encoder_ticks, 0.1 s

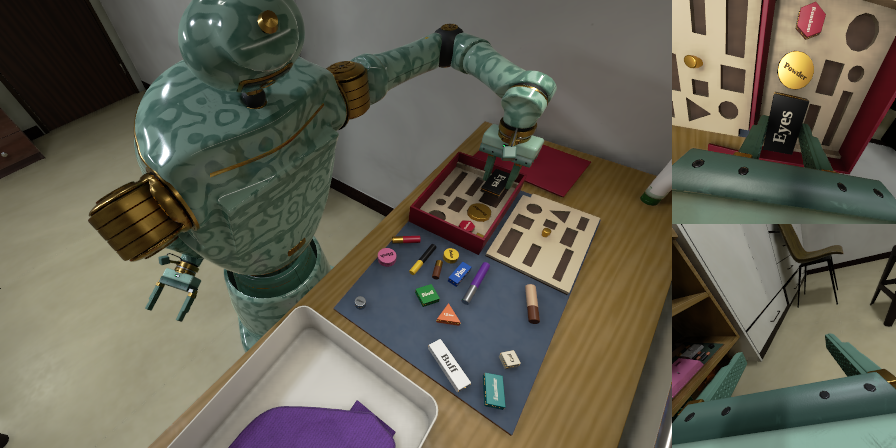R joints -35 -1 -29 40 46 121 149, -132 -323 497, 36 -89 -28, -93 -36 -4, 110. L joints 115 82 -95 117 -125 110 -89, 462 407 813, 0 0 -100, -100 -3 0, 42. Torso joints 140. Base. Camera 620 -271 1367, -50 45 -74, 74 67 -9
1655,2037,1714,2505,2566,3429,3741,110,3358,2984,968,3381,629,3300,1036,42,140,0,0,2048

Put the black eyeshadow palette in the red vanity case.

1656,2037,1714,2505,2566,3429,3742,110,3321,2997,956,3369,626,3245,1051,36,140,0,0,2048
